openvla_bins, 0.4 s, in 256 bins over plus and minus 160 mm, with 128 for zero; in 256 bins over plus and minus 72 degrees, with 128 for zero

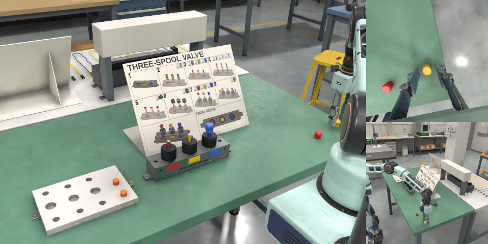R 567 -13 1364, -2 86 51, 86 -25 45, 44. Base. Camera 695, 2 -86 -50

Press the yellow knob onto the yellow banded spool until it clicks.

128 128 128 128 128 128 0 128 128 128
